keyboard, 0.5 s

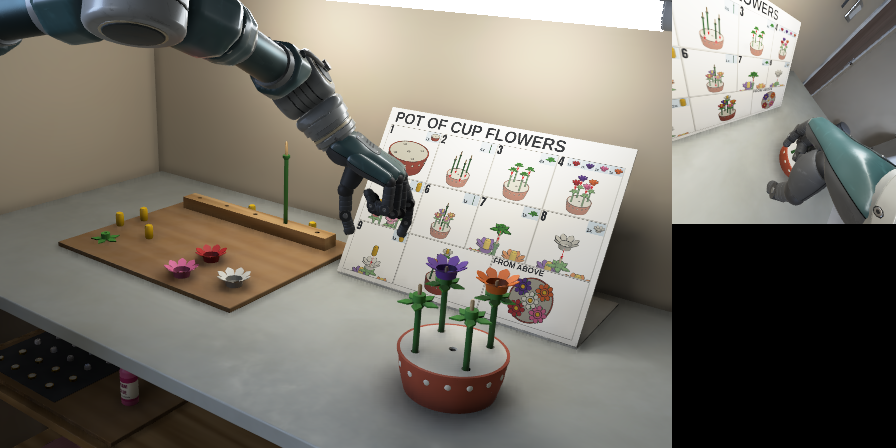R 68 377 1033, 2 100 -1, 99 -2 -12, 37, tips 14 11 124, 15 83 125, 6 44 74, -10 40 66, -21 39 59. Base. Camera 543, 1 34 94, 100 -3 0

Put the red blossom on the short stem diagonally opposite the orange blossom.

> a85 f27 w77 q4 l1
